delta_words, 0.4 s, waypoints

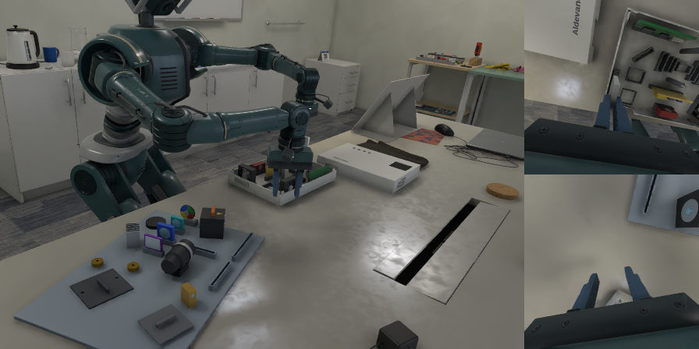R 99 479 1010, 0 100 -1, -100 0 -7, 46. L 170 459 1426, 0 100 0, -65 0 -76, 7. Base. Camera 578, 3 40 92, 100 -7 0

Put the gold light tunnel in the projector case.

R left 39 down 5 near 142 cw 19 close 3 L right 0 close 2
